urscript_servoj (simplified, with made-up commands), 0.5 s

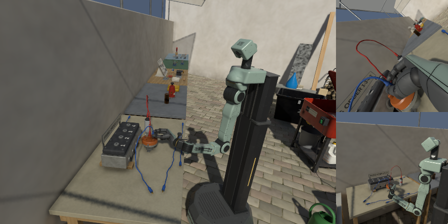R joints -15 -1 112 -83 -69 156, 617 -89 144, 96 -28 -2, -28 -96 4, 10, tips 19 38 149, 31 67 150, 8 68 150, -14 52 67. Torso joints 593. Base. Camera 887 1122 870, -26 -88 -40, -96 27 4
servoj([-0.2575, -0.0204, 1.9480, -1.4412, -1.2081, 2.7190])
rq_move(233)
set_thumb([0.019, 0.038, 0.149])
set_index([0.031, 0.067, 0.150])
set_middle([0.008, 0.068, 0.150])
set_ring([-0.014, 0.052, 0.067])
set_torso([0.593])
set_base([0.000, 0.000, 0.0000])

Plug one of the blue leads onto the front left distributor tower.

servoj([-0.2675, -0.0148, 1.9413, -1.4464, -1.2171, 2.7227])
rq_move(255)
set_thumb([0.019, 0.057, 0.143])
set_index([0.029, 0.058, 0.146])
set_middle([0.008, 0.059, 0.146])
set_base([0.000, 0.000, -0.0001])
